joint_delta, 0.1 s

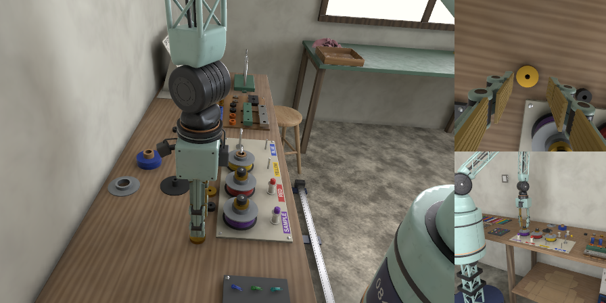R joints 25 46 138 7 -4 -33, 488 -221 65, -1 -1 -100, 0 -100 1, 54. Torso joints 228. Base. Camera 435 312 610, 0 -84 -55, -100 -4 6

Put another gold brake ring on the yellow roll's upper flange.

R498512499418488583500 B500500500
